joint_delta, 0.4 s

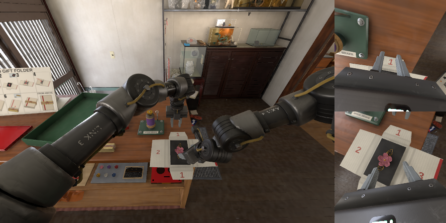R joints 105 12 -124 122 -39 -37 -38, 499 -17 41, 48 38 -79, 70 -71 8, 68. L joints 98 -13 -134 37 -65 41 -24, 666 55 42, 0 0 -100, 18 -98 0, 32. Torso joints 646. Base. Camera 135 15 554, 78 13 -62, 17 -99 0

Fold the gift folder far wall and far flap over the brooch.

R424646503463711642016500 B500500500
